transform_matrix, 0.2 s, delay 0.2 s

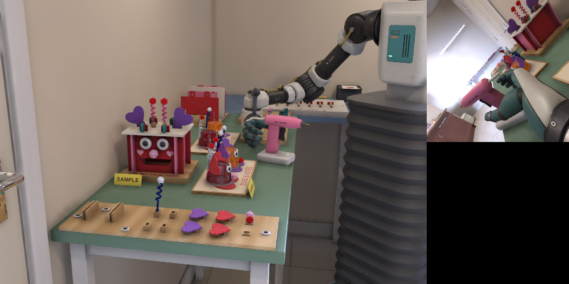R 412 -200 88, -4 100 -7, 100 4 3, 80, tips 15 -2 124, 21 92 126, 4 94 125, -12 94 122, -28 94 107. Base. Camera 1346 811 434, -56 -78 -27, -81 58 0
matrix: -0.032 0.999 -0.042 0.412 0.065 0.044 0.997 -0.200 0.997 0.029 -0.066 0.088; gripper: 0.080; thumb: 0.015 -0.002 0.124; index: 0.021 0.092 0.126; middle: 0.004 0.094 0.125; ring: -0.012 0.094 0.122; little: -0.028 0.094 0.107
base: 0.000 0.000 0.000

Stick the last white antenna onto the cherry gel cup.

matrix: -0.034 0.998 -0.060 0.409 0.074 0.062 0.995 -0.140 0.997 0.029 -0.076 0.082; gripper: 0.077; thumb: 0.015 0.001 0.124; index: 0.021 0.093 0.125; middle: 0.003 0.093 0.125; ring: -0.012 0.093 0.122; little: -0.028 0.094 0.108
